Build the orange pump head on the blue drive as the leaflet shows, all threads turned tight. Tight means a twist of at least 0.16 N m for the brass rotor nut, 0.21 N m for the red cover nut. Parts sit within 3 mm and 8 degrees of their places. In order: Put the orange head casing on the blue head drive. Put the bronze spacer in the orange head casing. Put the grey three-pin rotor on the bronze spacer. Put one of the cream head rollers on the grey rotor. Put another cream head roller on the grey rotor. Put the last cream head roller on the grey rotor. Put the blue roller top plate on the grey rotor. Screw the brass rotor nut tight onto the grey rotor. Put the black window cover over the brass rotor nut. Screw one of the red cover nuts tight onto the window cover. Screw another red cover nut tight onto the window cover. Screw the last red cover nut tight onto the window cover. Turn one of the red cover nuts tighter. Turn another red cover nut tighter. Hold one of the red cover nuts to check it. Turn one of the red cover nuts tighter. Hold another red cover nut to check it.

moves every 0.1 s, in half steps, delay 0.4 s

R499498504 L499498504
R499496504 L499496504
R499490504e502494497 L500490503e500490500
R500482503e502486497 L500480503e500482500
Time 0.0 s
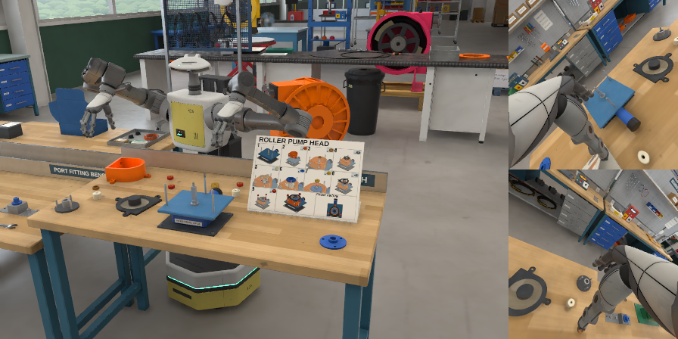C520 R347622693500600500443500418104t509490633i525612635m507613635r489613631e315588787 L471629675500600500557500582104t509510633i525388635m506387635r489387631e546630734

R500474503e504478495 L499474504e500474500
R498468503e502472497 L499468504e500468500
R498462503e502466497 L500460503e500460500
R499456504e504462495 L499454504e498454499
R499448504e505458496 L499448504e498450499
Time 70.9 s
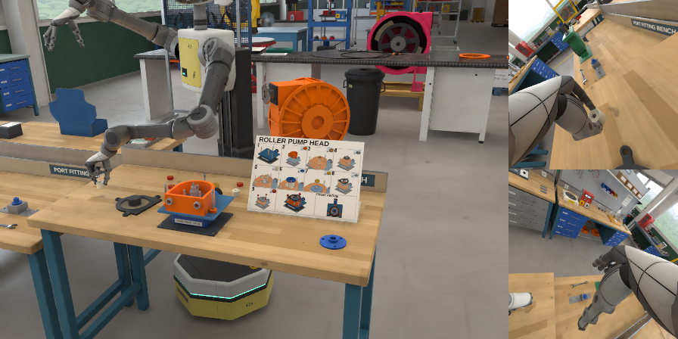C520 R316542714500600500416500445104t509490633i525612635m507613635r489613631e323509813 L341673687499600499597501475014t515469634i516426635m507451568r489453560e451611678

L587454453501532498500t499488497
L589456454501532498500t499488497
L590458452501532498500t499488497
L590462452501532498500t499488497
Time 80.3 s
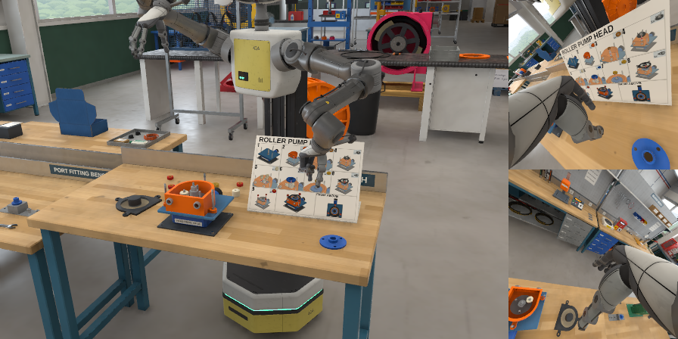C520 R419542654500600500433500426104t509490633i525612635m507613635r489613631e395509754 L554644606500600500540500409023t514477634i516422635m507453580r489457571e597566653

B483533518
B486526515
B490520511
B493513507
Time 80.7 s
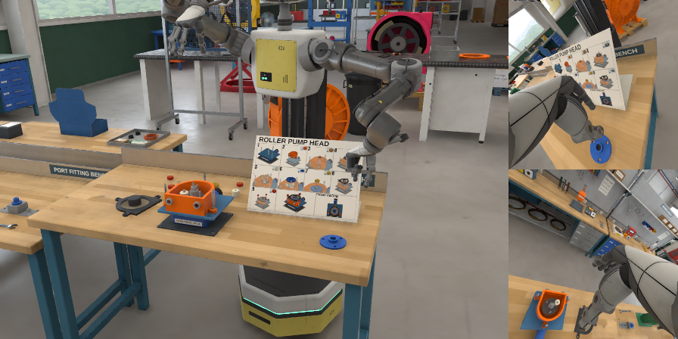C520 R452542641500600500439500421104t509490633i525612635m507613635r489613631e422509739 L591644604500600500547500412023t514477634i516422635m507453580r489457571e631566654

B497506503
hold
hold
hold
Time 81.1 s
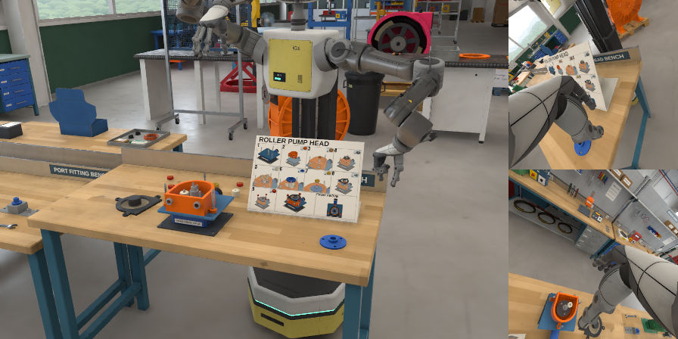C520 R470542636500600500442500418104t509490633i525612635m507613635r489613631e437509731 L610644604500600500551500414023t514477634i516422635m507453580r489457571e650566656

hold
hold
hold
hold
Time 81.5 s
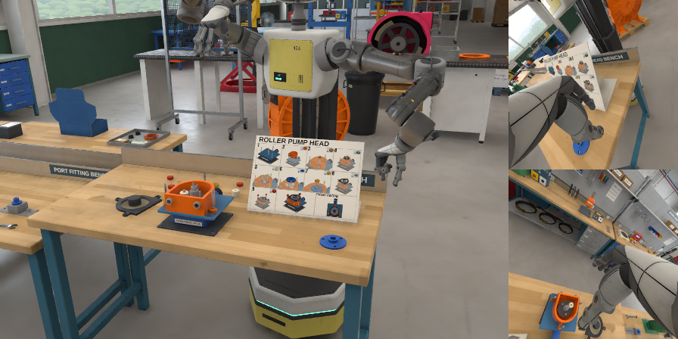C520 R470542635500600500443500418104t509490633i525612635m507613635r489613631e439509730 L610644604500600500551500414023t514477634i516422635m507453580r489457571e653566656

hold
R496498505
R499498504i499500500m500496500
Ri497500500m499475496r499483501
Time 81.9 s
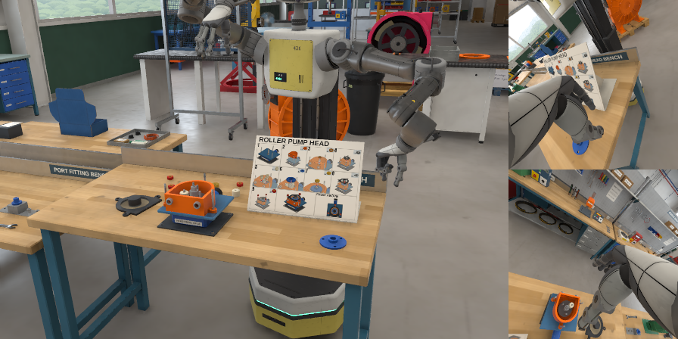C520 R472542635500600500443500418104t509490633i525612635m507613635r489613631e440509730 L612644604500600500551500414023t514477634i516422635m507453580r489457571e653566656

Ri494500500m499446477r499454491 L502498504
Ri493500499m500445459r500435460
Rm501468455r501454443
Rm501489473r502482455
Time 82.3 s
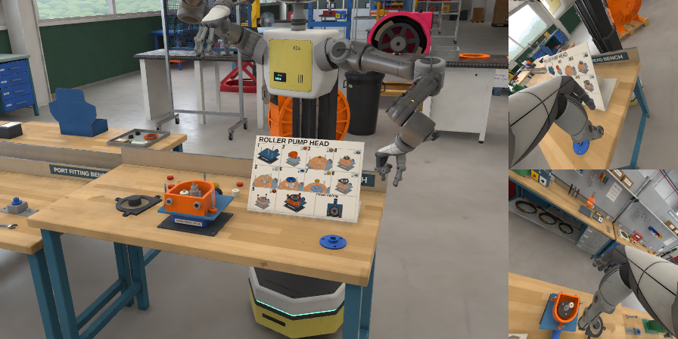C520 R471542635500600500443500418104t509490633i524612635m506609635r489612631e440509730 L611644604500600500551500414023t514477634i516422635m507453580r489457571e653566656

Rm501497490
Rm500499494r500500494
Rr500500498
Rm500500497
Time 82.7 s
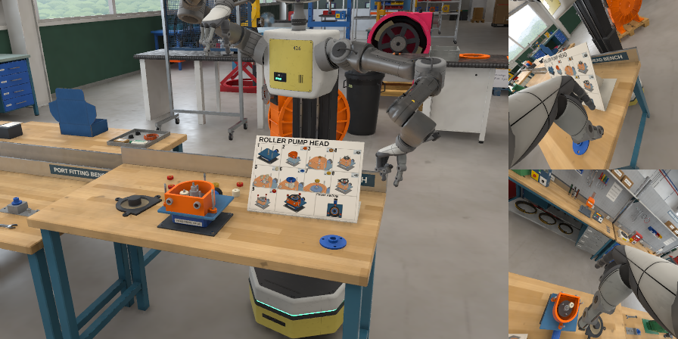C520 R471542635500600500443500418074t509490633i517612634m506549589r488543582e440509730 L611644604500600500551500414023t514477634i516422635m507453580r489457571e653566656

hold
hold
hold
hold
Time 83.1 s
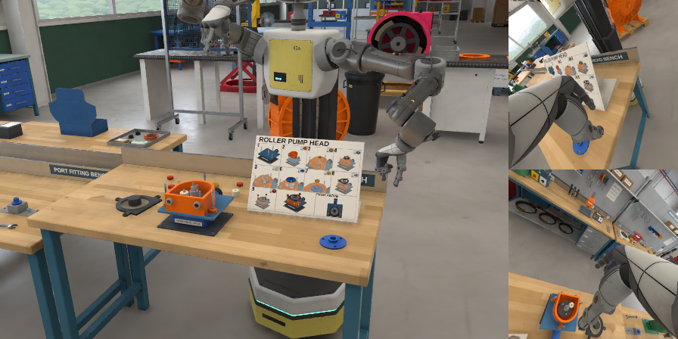C520 R471542635500600500443500418074t509490633i517612634m507547580r489543572e440509730 L611644604500600500551500414023t514477634i516422635m507453580r489457571e653566656

hold
R500514513500498500500t501505501i500492502 L494490505500486500500
R500532520500494500500t501508501i499488502 L487484508500470500500
R501550528500490500500t502510500i500487501 L483480510500464500500
R502562534500488500500t502510500i500489500 L483480510500466500500
R503576540500488500500t502510500i500490500 L483482510499466502500
R503588542501486498500t502510500i500490500 L484482508499464502500
R505594544501484498500t502510500i500490500 L485482506499464502500
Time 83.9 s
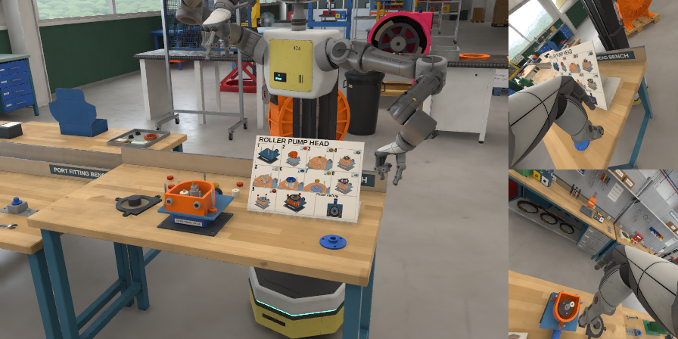C520 R471546637500600500444500417065t509495634i516605636m507547580r489543571e437511731 L610643605500600500561500420023t514477634i516422635m507453580r489457571e655564658

R504594545500484500500t502510500i500496500 L484482508499466502500
R504596545500484500500t502509500i500496500 L484482508500466500500
R505596546500484497500t500502500i500496500 L483480510500466500500
R505594546500484497500t500501500 L483482510499466502500
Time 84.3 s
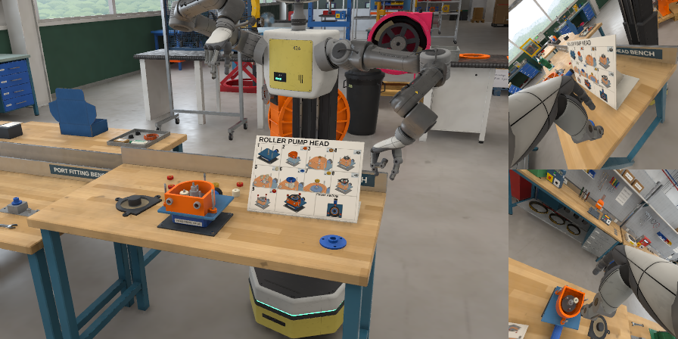C520 R472563644499600500453500412044t512508634i516590636m507547580r489543571e429518735 L606639606501600500580499440023t514477634i516422635m507453580r489457571e659559661

R504594545500484500500t500501500 L484482508499466502500
R504594545500482500500t500501500i500497499 L486482509499466502500
R504594545501484498500t500507499i500491498m500500498r500500498 L484482508499466502500
R504596545501484498500t500501500i500501500m500500501r499500500 L484482508500466500500
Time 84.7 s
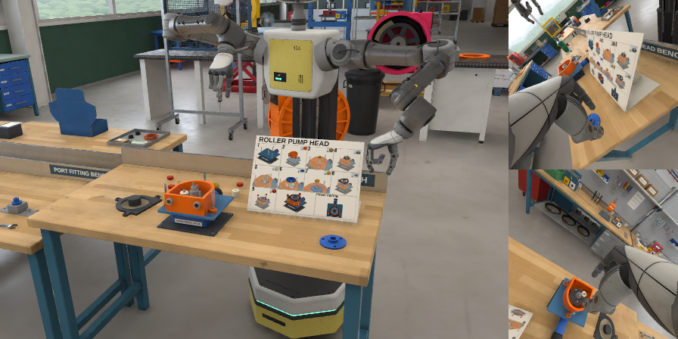C520 R473584654500600500464500407031t513518634i516583636m507547580r489543571e420529740 L603636607501600500593499463023t514477634i516422635m507453580r489457571e663552665

R505594544500484500500m500500501r500500501 L484480508500466500500
R504596545500484500500r500500501 L484482508499466502500
R502596544500484500500 L484482508499466502500
R502594544500484500500 L486482509500466500500
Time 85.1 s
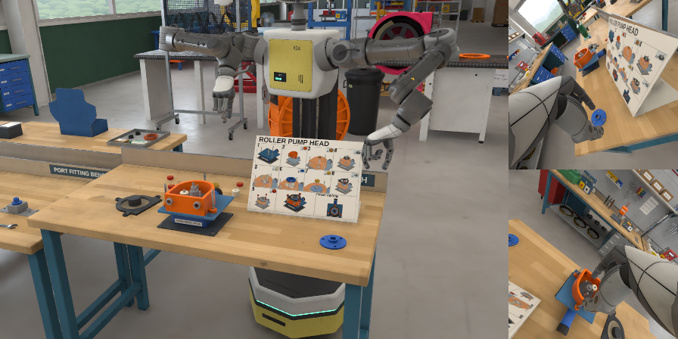C520 R475606663500600500476500403026t514520634i516578635m507547579r489543571e414541745 L599632608501600500599499488023t514477634i516422635m507453580r489457571e665543669

R504594545500484500500 L486482509500464500500
R505596544500484500500 L484482508497464500500
R505596544498484499500 L484482508497466500500
R505596544498484499500 L484482508499466502500
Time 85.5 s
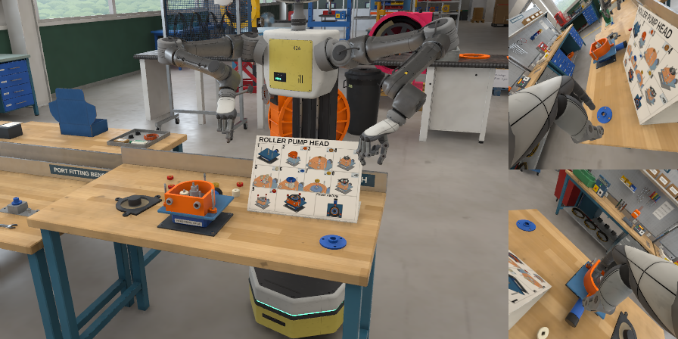C520 R476627672500600500489500401028t514520634i517582635m507547580r489543572e411554749 L596629609500600500599499515023t514477634i516422635m507453580r489457571e665535672

R503594542500484500500 L484482508500466500500
R505592541500484500500 L481482508500466500500
R503590540500486500500 L481482508499464502500
R502578531500488500500 L483482510499464502500
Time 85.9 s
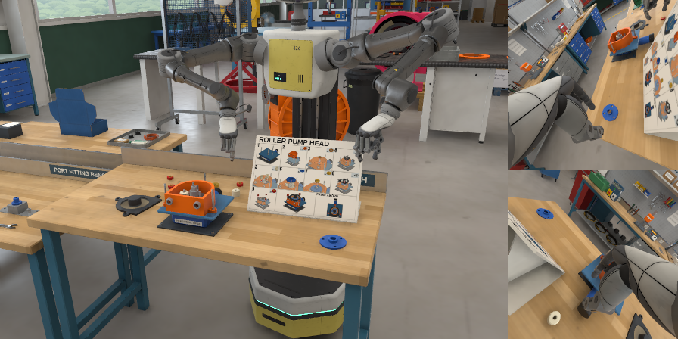C520 R477649681500600500501500400028t514520634i517582635m507547580r489543572e409567754 L592625610501600500591499541023t514477634i516422635m507453580r489457571e665528675

R502562524498490499500 L483484510499464502500
R501546516498494499500 L484484508499466502500
R500532507500498500500 L487484508499470502500
R499516504 L491488506499482502500
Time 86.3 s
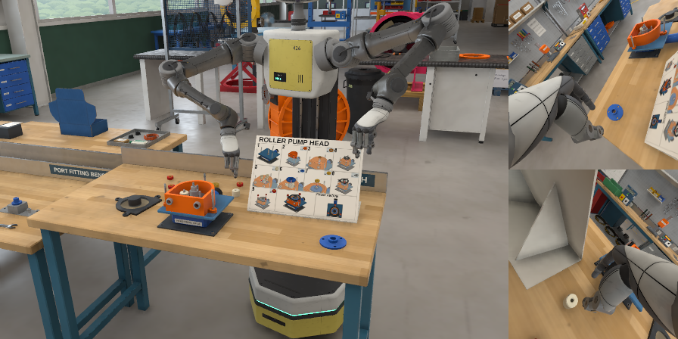C520 R478670689500600500513500401028t514520634i517582635m507547580r489543572e410580759 L589622612501600500578499563023t514477634i516422635m507453580r489457571e665524676

hold
hold
hold
hold
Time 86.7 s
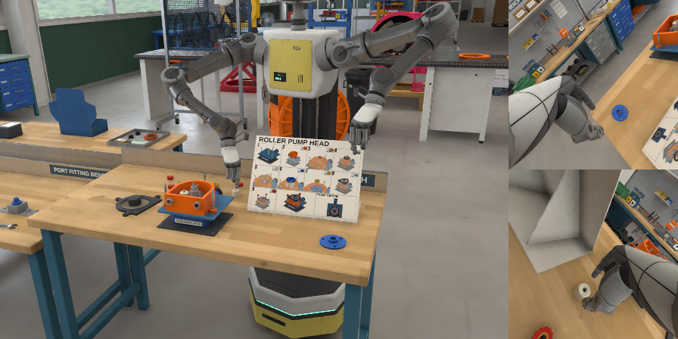C520 R478681693500600500518500402028t514520634i517582635m507547580r489543572e411586761 L585619613500600500559500580023t514477634i516422635m507453580r489457571e665524676

hold
R499498504 L502498504
R499496504
hold
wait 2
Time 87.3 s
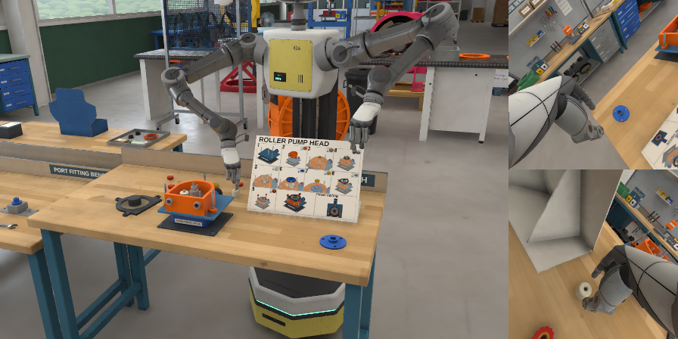C520 R478682693500600500518500402028t514520634i517582635m507547580r489543572e411587761 L585618613500600500557500582023t514477634i516422635m507453580r489457571e665525676

R502516501
R503532500
R503534500
R502526501
R499514502
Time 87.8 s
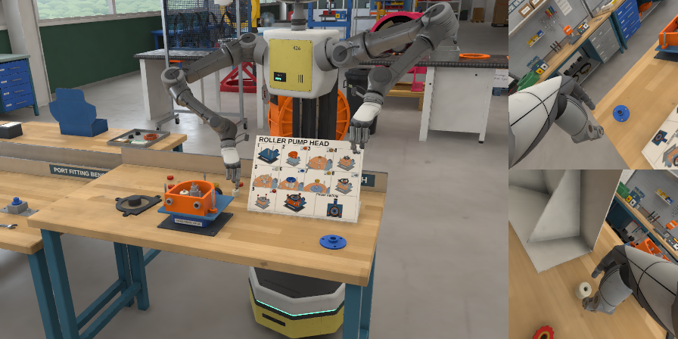C520 R478681693500600500518500402028t513520634i517582635m507547580r489543572e411587761 L585618613500600500557500582023t514477634i516422635m507453580r489457571e665524677

hold
hold
Rt501502500i500498500
R500498503t501506500i500495500
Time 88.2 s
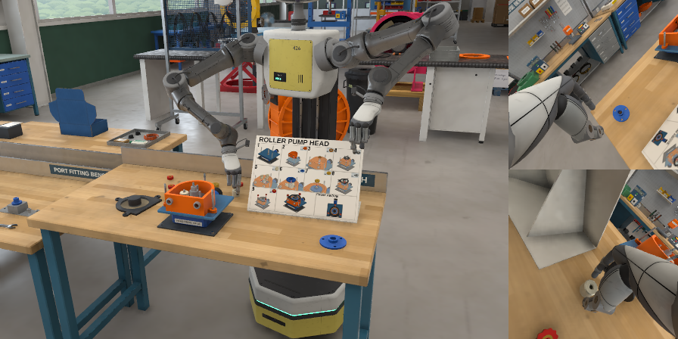C520 R479688692500600500518500402029t514520634i517582635m507547580r489543572e413591761 L585618613500600500557500582023t514477634i516422635m507453580r489457571e665524676

Rt502509500i500492500
Rt502510500i500490500
Rt500502500i500497500
Rt500505499i501494498m500500498r500500498
Rt500510497i501489497m500500496r500500497
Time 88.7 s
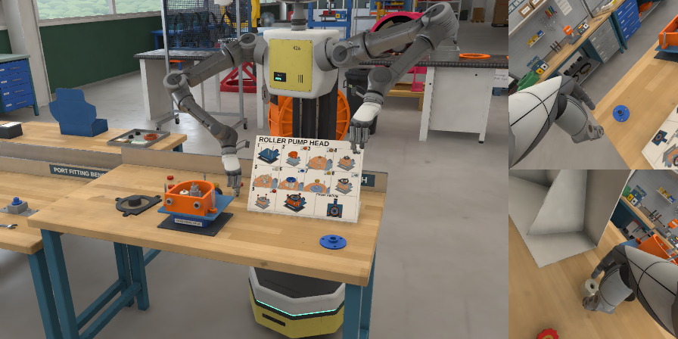C520 R478689692500600500518500402025t514522634i517580635m507547580r489543572e413592761 L585618613500600500557500582023t514477634i516422635m507453580r489457571e665524676

Rt501512497i501489497r500500497
Rt501512497i501489497m500500497r500500497
Rt500512497m500500497r500500497
Rt500511497m500500497r500500497
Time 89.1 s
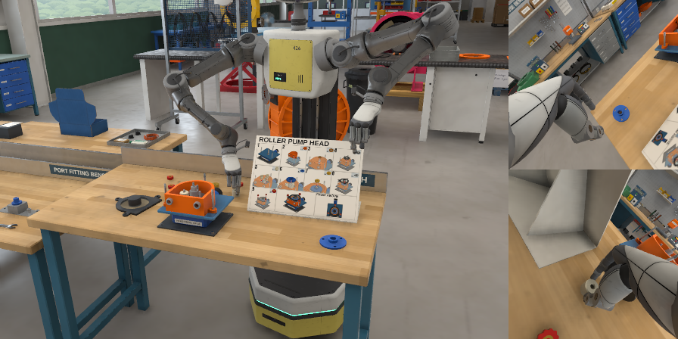C520 R479689692500600500518500402016t515528634i517573635m507547580r489543571e413592761 L585618613500600500557500582023t514477634i516422635m507453580r489457571e665524676

Rt500511497m500500497r500501497
Rt500511497m500500497r500501497
Rt500511498m500500497r500501497
Rt500512498m500500497r500501497
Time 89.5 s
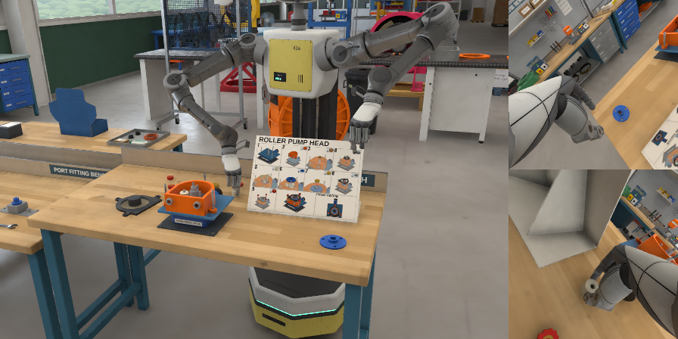C520 R479689692500600500518500402015t515529634i517572635m507547575r489544567e413592761 L585618613500600500557500582023t514477634i516422635m507453580r489457571e665524676

R500496503t500512497m500500497
R500480503500502500500t500512497m500501498r500501498
R499462502500506500500t500512497r500501499
R497442500500512500500t500512497m500501499
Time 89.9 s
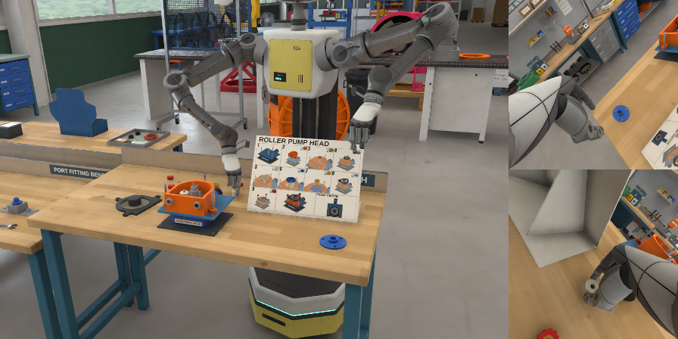C520 R479689692500600500518500402015t515529634i517572635m507547571r489545563e413592761 L585618613500600500557500582023t514477634i516422635m507453580r489457571e665524676

R496424495499520502500t500512497
R492410484500526500500t500512497
R487402473500528500500t500512497
R481402461500530500500t500512497
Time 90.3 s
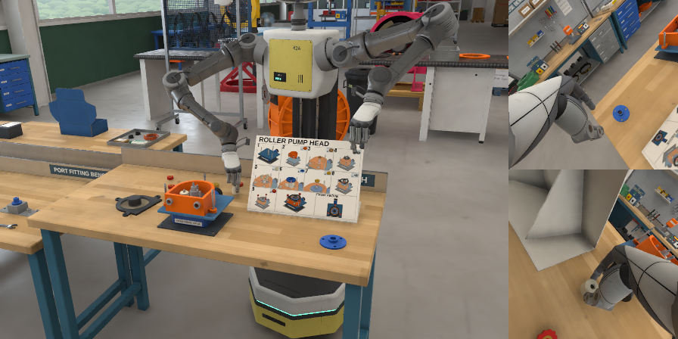C520 R479685692500600500516500401015t515529634i517572635m507548568r489546560e412590761 L585618613500600500557500582023t514477634i516422635m507453580r489457571e665524676

R477410451500532500500t500512497
R472420437500532500500t500512497
R468430426500530500500t500512497
R462440420500530500500t500512497
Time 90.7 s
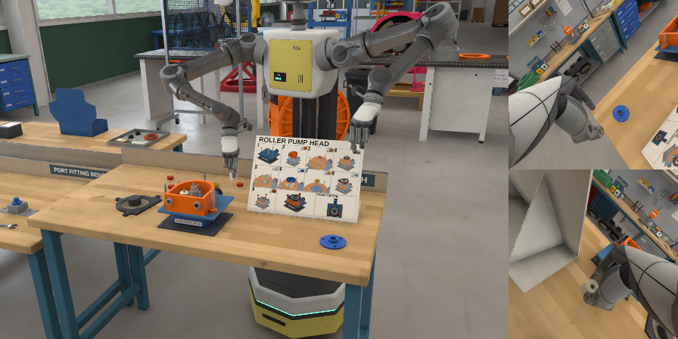C520 R477666688500600500498500400015t515529634i517572635m507549568r489546560e410582760 L585618613500600500557500582023t514477634i516422635m507453580r489457571e665524677

R459452415499530502500t500512497
R460464410499532502500t500512497
R458476406499532502500t500512497
R456488405499530502500t500512497
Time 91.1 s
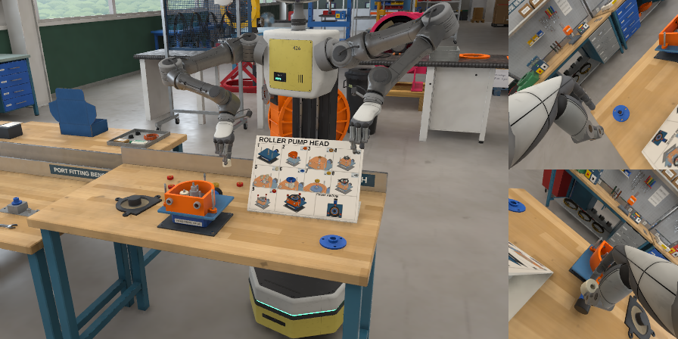C520 R471648674501600500474500403015t515529634i517572635m507549568r489546560e411573753 L585618613500600500557500582023t514477634i516422635m507453580r489457571e665524676

R456496405499530502500t500512497
R456510408499530502500t500512497
R460522416499530502500t500512497
R471538441496524502500t500512497
